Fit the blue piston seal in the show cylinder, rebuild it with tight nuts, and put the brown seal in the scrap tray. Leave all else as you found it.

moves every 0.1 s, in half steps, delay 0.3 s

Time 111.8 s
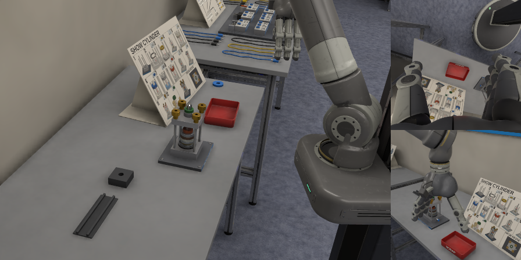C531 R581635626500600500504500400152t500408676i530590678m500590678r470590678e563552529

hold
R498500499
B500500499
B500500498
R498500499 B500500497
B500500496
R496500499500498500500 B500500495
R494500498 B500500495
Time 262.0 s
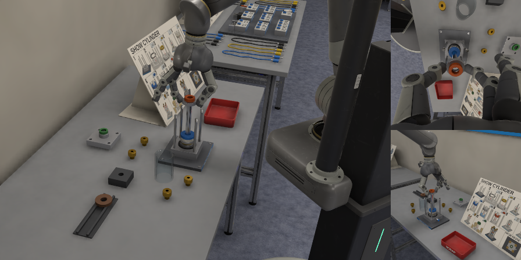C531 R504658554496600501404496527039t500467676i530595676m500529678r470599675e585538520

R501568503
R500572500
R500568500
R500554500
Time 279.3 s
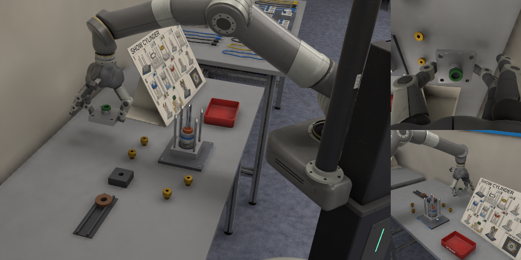C531 R441671566497600501404497527077t500448676i530598675m500548678r470601674e528573521

R611434480r500495502e594420474
R619450476e604426481
R625466476
R627476477
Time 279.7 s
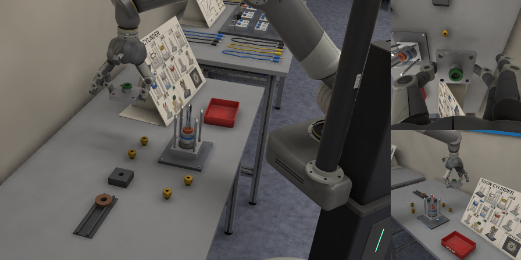C531 R462653562496600501404496527077t500448676i530598676m500548678r470598675e548554516

R622486477
R615496479
R590510485
R561520490
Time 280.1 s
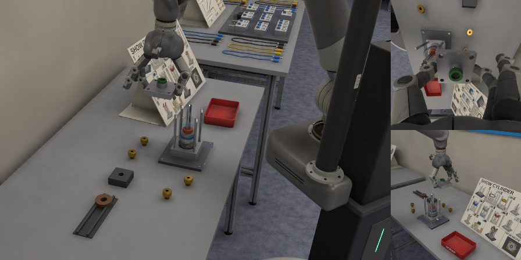C531 R489647557496600501404496527077t500448675i530598676m500548678r470595676e574540516

R530518493
R510510497
hold
hold
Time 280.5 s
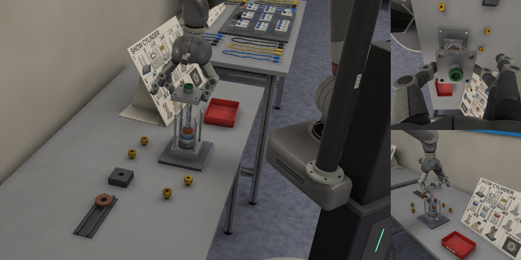C531 R504651555497600501404497527077t500448676i530598676m500548678r470595676e587537519

R500498500
hold
hold
R501500498
R501506498
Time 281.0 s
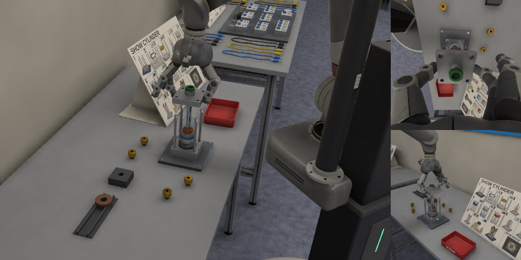C531 R504651554498600501404498527077t500448676i530598676m500548678r470595676e586537519

R501520498
R500532500
R500536500
R500532500
R502522501
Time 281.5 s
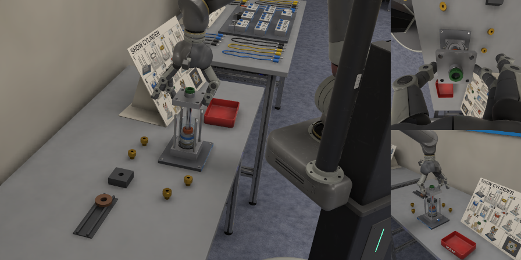C531 R504655554498600501404498527077t500448676i530598676m500548678r470595676e583538518

R500512500
R501508498
R501508498
hold
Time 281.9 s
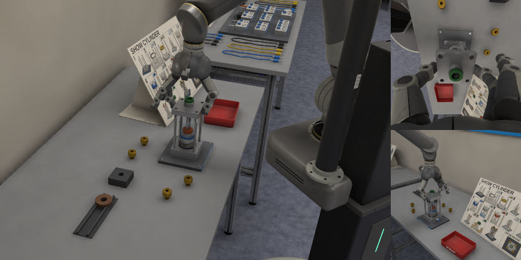C531 R503662554498600501404498527077t500448676i530598676m500548678r470595676e580539518

hold
hold
hold
R502498501
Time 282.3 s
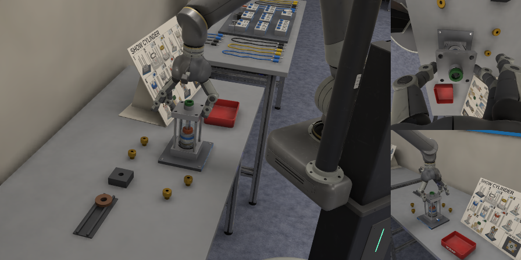C531 R503663554498600501404498527077t500448676i530598676m500548678r470595676e579539517

R502502501
R500506500
R500510500
R500510500
R500508500
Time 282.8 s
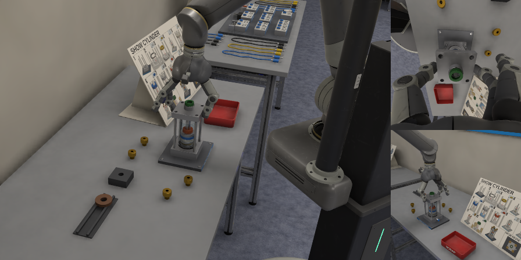C531 R504664554498600501404498527077t500448676i530598676m500548678r470595676e578539517

R502508501
R502508501
R500508500
R500508500
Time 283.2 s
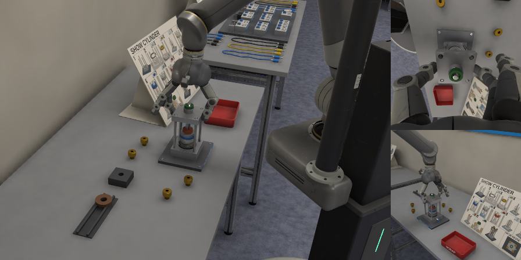C531 R504667554498600501404498527077t500448676i530598676m500548678r470595676e577540517

R500510500t500518498m500474496
Rt500504500m500494500
Rt500499500m500501500
R502500501t500498500m500502500
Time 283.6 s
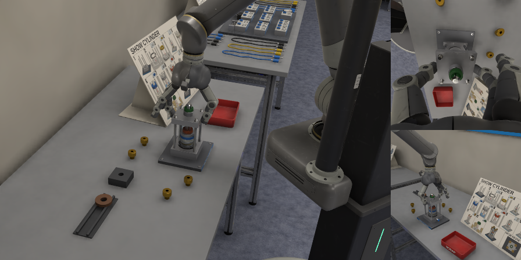C531 R504669554498600501404498527078t500448676i530598676m500548678r470595676e575540517

Rt500497500m500503500
hold
Rt500497501m500502500
Rt500496500i500508496m500505500r500508496
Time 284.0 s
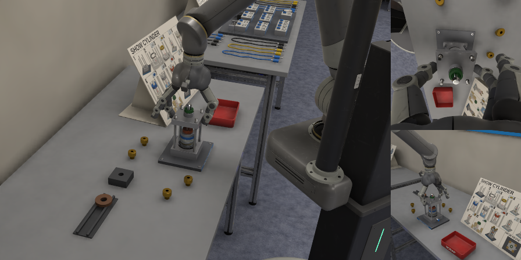C531 R504669554498600501404497527084t500444676i530598676m500552678r470595676e575540517

Rt500495500i500516491m500508500r500516491
Ri500520487r500517490
Rt500498500i500515489r500516490
Ri500509492r500512492
Rt500499500i500509492r500510493
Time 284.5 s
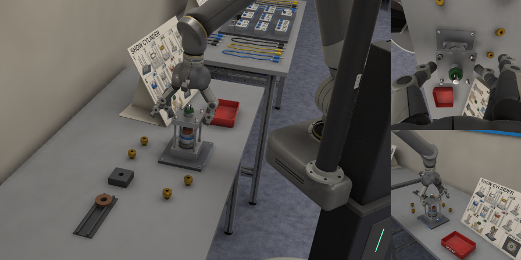C531 R504669554498600501404498527094t500441676i530609670m500558678r470605671e575540517

Ri500509492r500507494
R500498500r500504496
R500486500i500505496r500502498
R500468500i500505496r500505496
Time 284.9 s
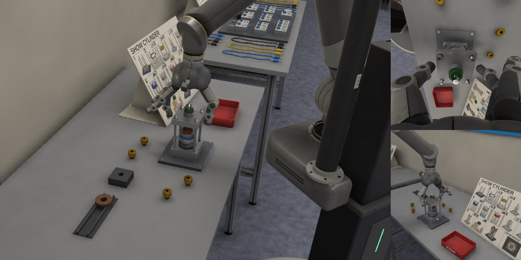C531 R504669554498600501404498527098t500438676i530619662m500560678r470623659e575540517

R500448500t500499500r500505496
R500438494t500503500i500501498m500497500
R501448460500498500500t500511500m500488500
R503468418499494497500
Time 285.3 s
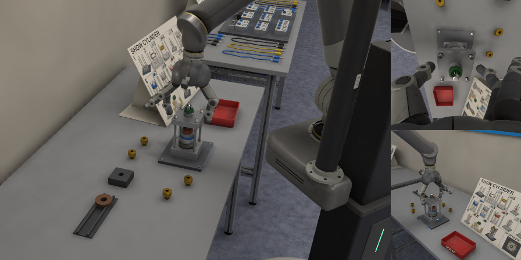C531 R504664554498600501404497527098t500438676i530624658m500560678r470623659e580539518

R505496396499492497500t500509500m500488500
R504522391501490498500t500505499m500488500
R504548398499490497500t500507499m500488500
R503568408499490497500t500511500m500488500e467508467
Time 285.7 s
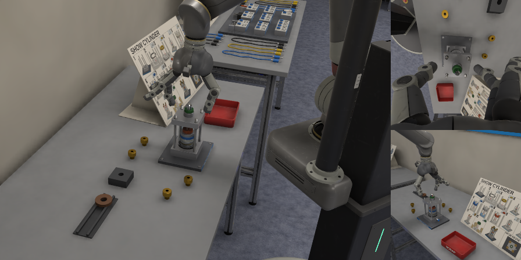C531 R504655539498600501403498523078t500448676i530619662m500549678r470623658e589537518

R502586429498488499500t500512500m500488500e449514459
R501596449498490499500t500512500m500495500
R502594471498492499500t500512500m500495500
R501582485497494501500t500505499i500505496m500492498r500500499
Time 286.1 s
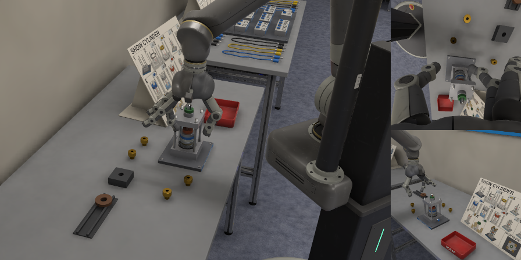C531 R505667521499600501401499516058t500455676i530619662m500536678r470623658e582539511

R501560496t500502500i500505495m500497500r500501499
R502540501499498502500t500504499m500494499
R501520503t500513497i500500499m500484495r500500499
Rt500502500i500504496m500499500r500503497
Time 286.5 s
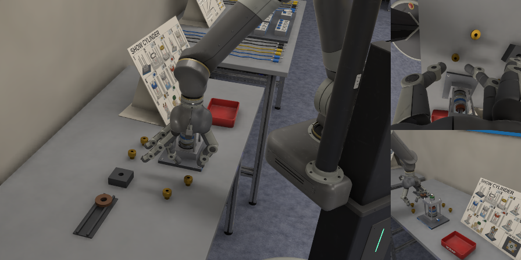C531 R505687514500600500401500511038t500466676i530621661m500527677r470621660e569543505

Rt500499501i500503497m500506502r500505496
Ri500503497m500511503r500503497
Rt500498501r500505496
Ri500504496
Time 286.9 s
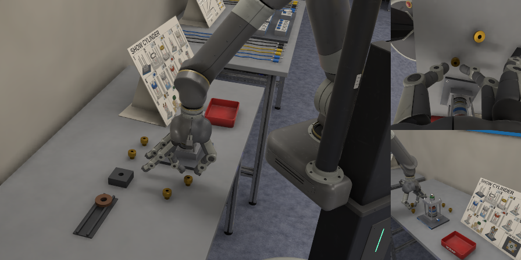C531 R505690514500600500401500510025t500472675i530618663m500520676r470619662e567544505

Ri500506495
hold
R500502500
R500518500i500505496
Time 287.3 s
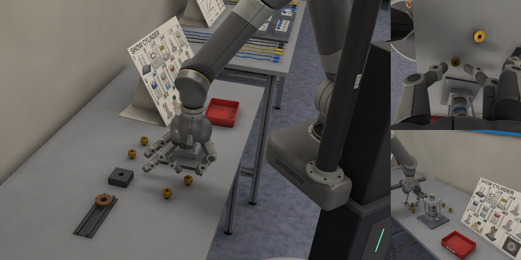C531 R505690514500600500401500510037t500469676i530616665m500529678r470625657e567544505

R500536500i500505496
R499540502i500505496
R500534500t500503500i500504496m500497500
R502520501t500505500m500495500
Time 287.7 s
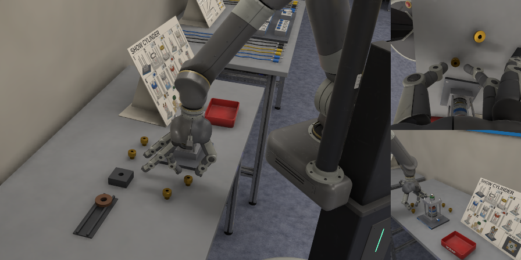C531 R505693514500600500401500510037t500469676i530620662m500529678r470625657e564546504

Rt500505500
Rt500505500m500495500
Rt500505500m500495500
Rt500505500m500495500
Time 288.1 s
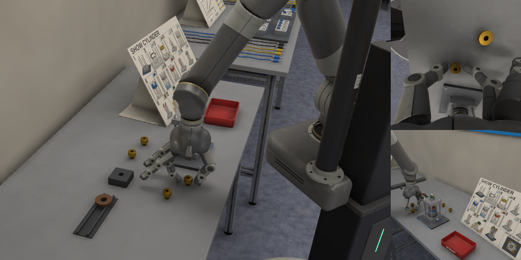C531 R505699515500600500401500510031t500472676i530624658m500526678r470625657e560548503

Rt500505500m500495500
Rt500502499m500497499
Rt500505498i500496504m500492497r500496503
Rt500508497i500493506m500486495r500493506
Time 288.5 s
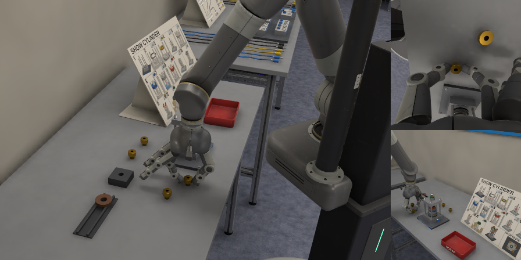C531 R505699515500600500401500510022t500476676i530624657m500522678r470625657e560548503

Rt500509496i500493506m500485494r500493506
Rt500510497i500492506r500492506
Ri500492506m500485495r500492506
Ri500492506r500492506
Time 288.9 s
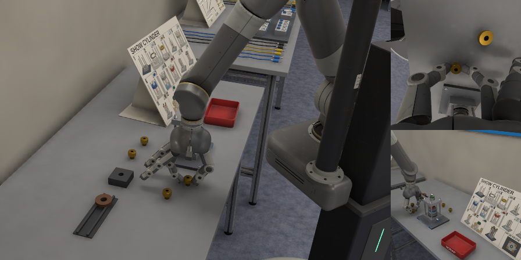C531 R505699515500600500401500510020t500477676i530620661m500520678r470620661e560548503

Ri500492505r500492505
R500498500i500492505r500492505
R500488500i500492505r500492505
R500476500i500492505r500492505
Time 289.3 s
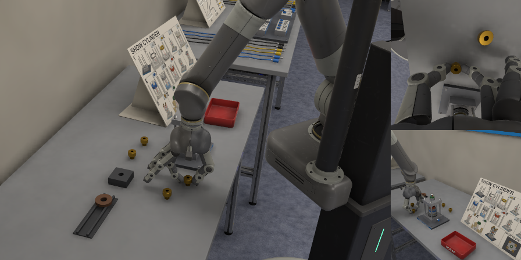C531 R505699515500600500401500510019t500478676i530610669m500520678r470610669e560548503

R500452500
R501430503
R503404510
R503386516
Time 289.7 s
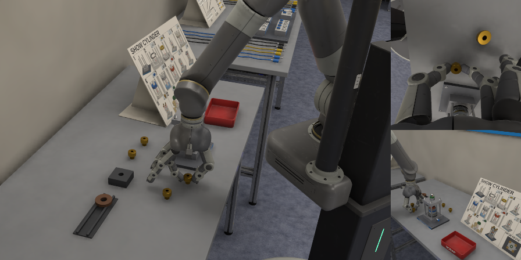C531 R505693515500600500401500510019t500478676i530600674m500520678r470600674e565545504

R505378529
R508378545
R513390566
R517406584
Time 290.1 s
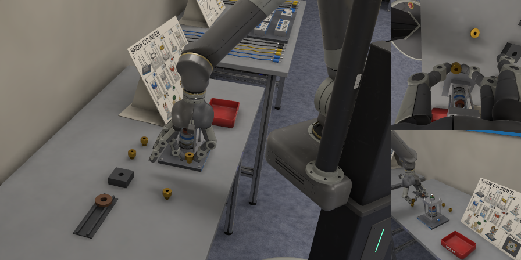C531 R506673517499600500401499510019t500478676i530599675m500520678r470599675e583538513

R519432604
R522460618
R522494620
R521522609
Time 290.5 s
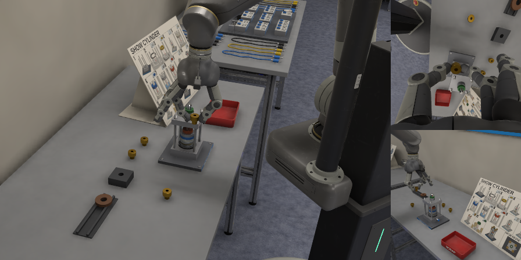C531 R509650533499600500401499510019t500478676i530599675m500520678r470599675e597536521

R514542575
R506552536
R502540511
R501520503
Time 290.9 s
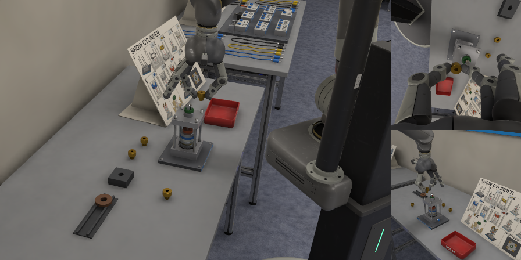C531 R513650557500600499401500510019t500478676i530599675m500520678r470599675e593536522

hold
hold
hold
R500504500
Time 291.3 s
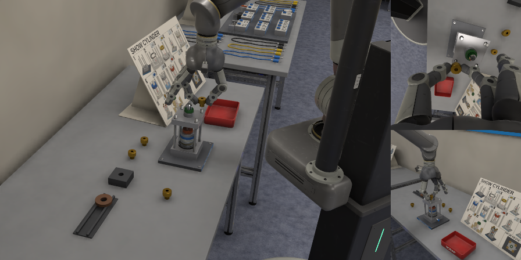C531 R514658560500600500401500510019t500478676i530599675m500520678r470599675e589537521

R502508501e490502492
R502512501
R499514497
R500512500
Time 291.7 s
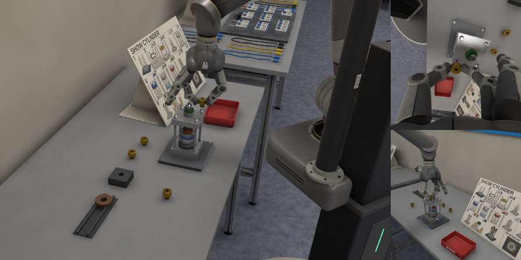C531 R514658560500600500401500510019t500478676i530599675m500520678r470599675e588537520

R500510500
hold
R502504501500506500500
R502502501500542500500
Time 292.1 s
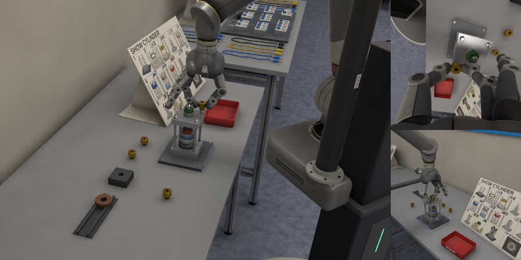C531 R514661560500600500401500510019t500478676i530599675m500520678r470599675e586537519

R500500500500580500500
R501500498500598500500
R500500500500600500500
R500500500500598500500
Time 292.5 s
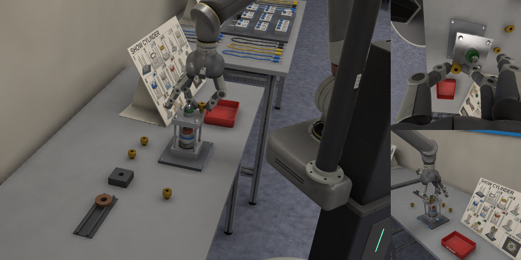C531 R514662560500600500405500532019t500478676i530599675m500520678r470599675e585537519

R500500500499598502500
R500500500499600502500e494502487
R498500499500600500500
R498500499500598500500
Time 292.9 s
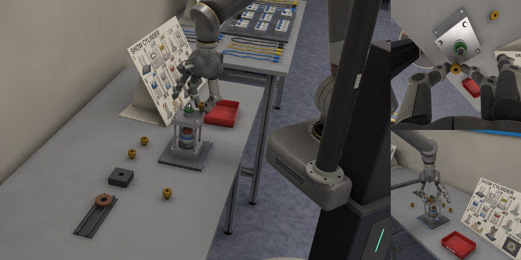C531 R514662560500600500454500589019t500478676i530599675m500520678r470599675e585538518

R500502500500592500500t500507498m500489496
R500502500500556500500t500502499m500496499
R498500499500518500500t500499500m500501500
R500500500t500498500m500502500
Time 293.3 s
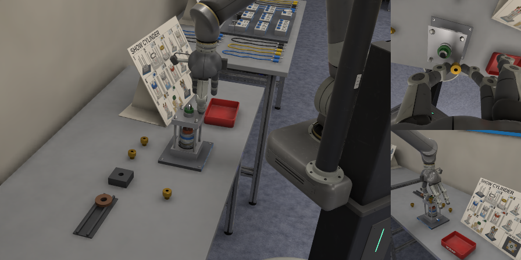C531 R514662560500600500528500596019t500478676i530599675m500520678r470599675e583538516

Rt500497500m500503500
Rt500496500m500504500
hold
Ri500511494r500511494
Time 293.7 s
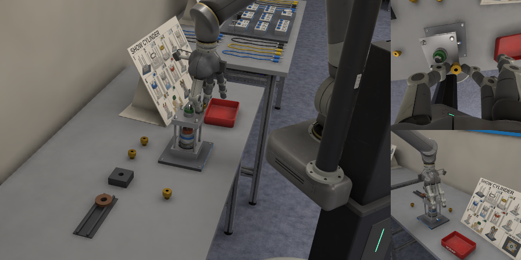C531 R514662560500600500544500590023t500476676i530599675m500522678r470599675e583538515

Ri500518488r500514491
Ri500517489r500513492
Ri500508494r500513490
Ri500506495r500513490
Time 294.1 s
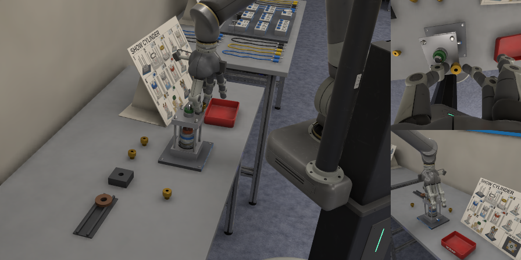C531 R514662560500600500543500590030t500473676i530606672m500526678r470605672e583538515

Ri500507494
Ri500507494r500505496
Ri500506495r500504496
R500500500500494500500r500503497
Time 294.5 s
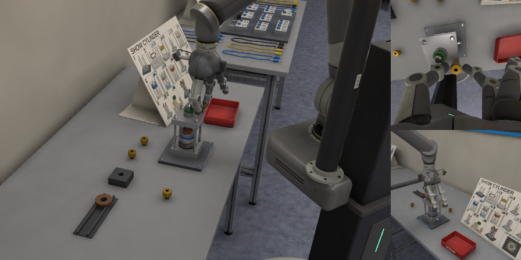C531 R514662560500600500543500590030t500472676i530619662m500526678r470621661e583538515

R500500500500458500500r500503497
R500500500500418500500r500505496
R500500500500402500500
R500502500500402500500r500503497
